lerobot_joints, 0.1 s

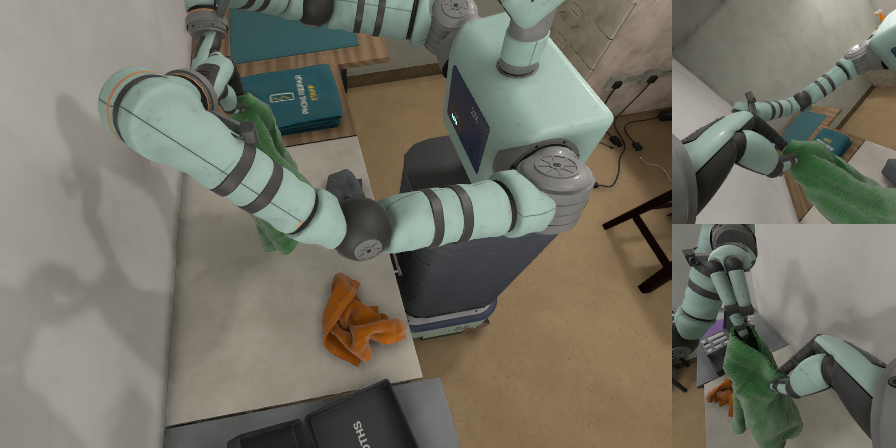R joints 96 41 -42 68 141 -96 62, 530 -2 1246, -51 50 -70, 78 62 -13, 0, tips 13 31 105, 14 43 105, 5 38 53. L joints 95 24 0 55 153 -143 16, 514 55 1296, -12 -39 -91, 19 89 -41, 0, tips 13 -32 103, 14 -45 104, 6 -38 53. Torso joints 249. Base. Camera 426 501 1648, -4 -51 -86, -98 17 -5
{"right_j1.pos": 96.2, "right_j2.pos": 40.6, "right_j3.pos": -41.9, "right_j4.pos": 67.7, "right_j5.pos": 141.1, "right_j6.pos": -95.7, "right_j7.pos": 61.5, "right_grip.pos": 0, "right_thumb_x.pos": 12.5, "right_thumb_y.pos": 31.1, "right_thumb_z.pos": 105.1, "right_index_x.pos": 13.9, "right_index_y.pos": 43.1, "right_index_z.pos": 105.5, "right_middle_x.pos": 5.0, "right_middle_y.pos": 38.1, "right_middle_z.pos": 52.9, "left_j1.pos": 95.0, "left_j2.pos": 24.3, "left_j3.pos": 0.4, "left_j4.pos": 55.0, "left_j5.pos": 152.8, "left_j6.pos": -142.7, "left_j7.pos": 16.5, "left_grip.pos": 0, "left_thumb_x.pos": 13.5, "left_thumb_y.pos": -32.3, "left_thumb_z.pos": 103.3, "left_index_x.pos": 13.9, "left_index_y.pos": -44.7, "left_index_z.pos": 104.3, "left_middle_x.pos": 5.7, "left_middle_y.pos": -37.5, "left_middle_z.pos": 52.6, "t1.pos": 248.9, "forward.pos": 0.0, "left.pos": 0.0, "turn_left.pos": 0.0}

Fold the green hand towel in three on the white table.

{"right_j1.pos": 96.0, "right_j2.pos": 42.9, "right_j3.pos": -41.6, "right_j4.pos": 71.3, "right_j5.pos": 137.3, "right_j6.pos": -93.3, "right_j7.pos": 62.2, "right_grip.pos": 0, "right_thumb_x.pos": 14.5, "right_thumb_y.pos": 47.7, "right_thumb_z.pos": 98.7, "right_index_x.pos": 17.0, "right_index_y.pos": 27.8, "right_index_z.pos": 98.7, "right_middle_x.pos": 5.0, "right_middle_y.pos": 38.2, "right_middle_z.pos": 52.9, "left_j1.pos": 93.0, "left_j2.pos": 24.3, "left_j3.pos": 1.6, "left_j4.pos": 60.3, "left_j5.pos": 144.4, "left_j6.pos": -137.2, "left_j7.pos": 19.2, "left_grip.pos": 1, "left_thumb_x.pos": 13.8, "left_thumb_y.pos": -42.7, "left_thumb_z.pos": 99.4, "left_index_x.pos": 15.6, "left_index_y.pos": -34.8, "left_index_z.pos": 100.3, "left_middle_x.pos": 5.7, "left_middle_y.pos": -37.6, "left_middle_z.pos": 52.5, "t1.pos": 248.9, "forward.pos": -0.1, "left.pos": 0.0, "turn_left.pos": 0.0}
